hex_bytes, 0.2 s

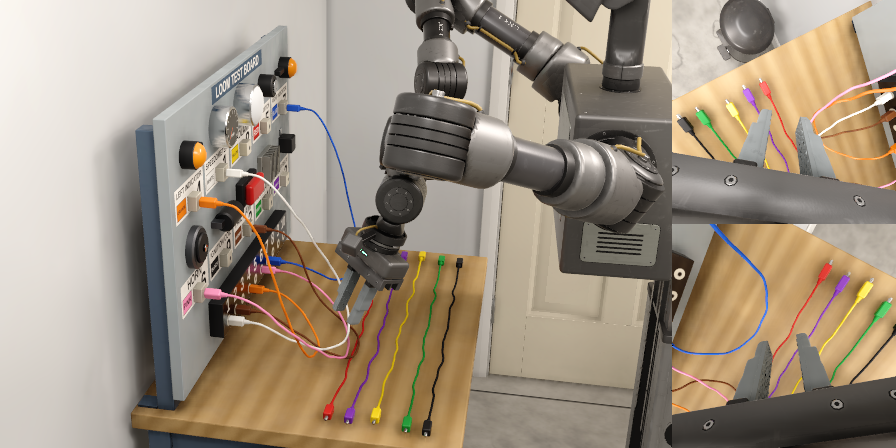R 121 713 1811, -32 93 20, 84 17 52, 27. L 21 701 1321, -38 93 -1, -60 -24 77, 27. Base. Camera 890, 0 39 92, 100 0 0

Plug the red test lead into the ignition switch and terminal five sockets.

8CB9909C2631963A53C197497939B19E698C5DBC19800800800
